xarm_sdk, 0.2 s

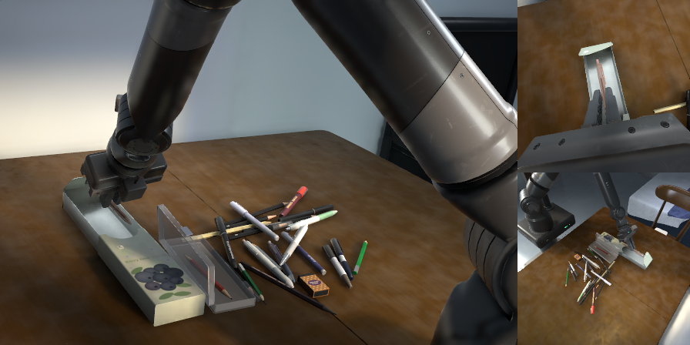R 632 215 824, 62 -7 -78, 2 -99 10, 9. Camera -311 610 1310, 75 -54 -38, -53 -84 12
arm.set_servo_cartesian([631.6, 215.0, 824.5, 172.8, -38.0, 5.3])
arm.set_gripper_position(66)

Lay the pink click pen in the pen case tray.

arm.set_servo_cartesian([650.1, 213.8, 808.1, 172.9, -38.1, 5.4])
arm.set_gripper_position(51)
